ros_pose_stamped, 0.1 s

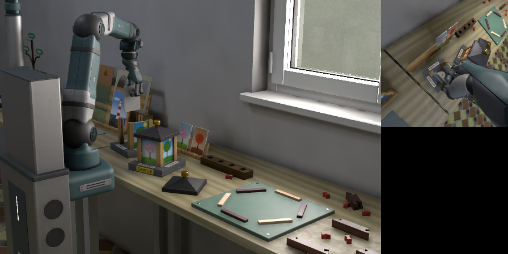R 445 311 242, -7 60 -80, 10 -79 -60, 0, tips 20 59 116, 23 68 97, 5 70 104. Base. Camera -761 -1630 710, 60 76 -26, 79 -62 1
pose: {position: {x: 0.4446, y: 0.3110, z: 0.2420}, orientation: {x: -0.946, y: -0.057, z: 0.016, w: 0.319}}
gripper: {position: 0.0000}
thumb: {thumb_x: 0.0200, thumb_y: 0.0592, thumb_z: 0.1160}
index: {index_x: 0.0225, index_y: 0.0677, index_z: 0.0973}
middle: {middle_x: 0.0048, middle_y: 0.0703, middle_z: 0.1037}
base: {forward: 0.0000, left: 0.0000, turn_left: 0.000}

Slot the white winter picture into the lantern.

pose: {position: {x: 0.4412, y: 0.3155, z: 0.2330}, orientation: {x: -0.948, y: -0.008, z: 0.000, w: 0.319}}
gripper: {position: 0.0002}
thumb: {thumb_x: 0.0211, thumb_y: 0.0642, thumb_z: 0.1128}
index: {index_x: 0.0225, index_y: 0.0671, index_z: 0.0975}
middle: {middle_x: 0.0048, middle_y: 0.0699, middle_z: 0.1038}
